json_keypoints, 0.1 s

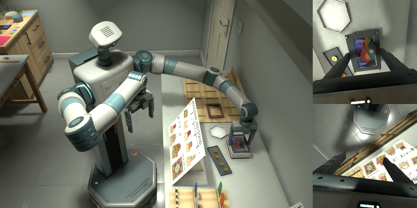R 359 -45 337, 0 0 -100, 0 100 0, 128. L 695 407 65, 0 0 -100, 70 72 0, 104. Base. Camera 1036 -586 1227, -54 52 -67, 71 71 -3
{"right": {"points": [359.3, -44.4, 456.5, 359.1, -118.6, 336.7, 359.1, 29.4, 336.4]}, "left": {"points": [695.4, 407.3, 185.3, 738.7, 451.9, 65.3, 652.2, 362.7, 65.3]}, "base": [0.0, 0.0, 0.000]}

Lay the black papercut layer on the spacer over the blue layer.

{"right": {"points": [359.2, -44.5, 456.6, 358.9, -118.5, 336.6, 358.9, 29.5, 336.5]}, "left": {"points": [695.7, 407.0, 185.8, 742.5, 455.2, 65.8, 649.0, 358.8, 65.8]}}
